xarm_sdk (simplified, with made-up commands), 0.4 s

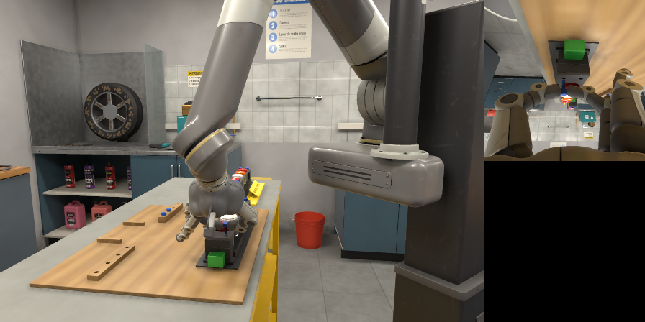R 255 319 100, 48 -42 -77, 68 74 2, 8, tips 0 -18 157, 30 102 174, 0 14 160, -30 95 176. Base. Camera -387 689 369, 83 -54 -15, -55 -84 -1
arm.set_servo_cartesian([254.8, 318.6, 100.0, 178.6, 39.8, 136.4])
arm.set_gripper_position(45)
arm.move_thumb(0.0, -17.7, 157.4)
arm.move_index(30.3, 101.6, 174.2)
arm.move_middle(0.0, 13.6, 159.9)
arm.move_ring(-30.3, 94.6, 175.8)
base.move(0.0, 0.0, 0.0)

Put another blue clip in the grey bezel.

arm.set_servo_cartesian([254.8, 319.0, 89.9, 178.6, 39.8, 136.5])
arm.set_gripper_position(0)
arm.move_thumb(0.0, -12.6, 154.3)
arm.move_index(30.3, 107.6, 169.9)
arm.move_middle(0.0, 3.8, 155.2)
arm.move_ring(-30.3, 94.6, 175.7)
base.move(-0.2, 0.0, 0.0)
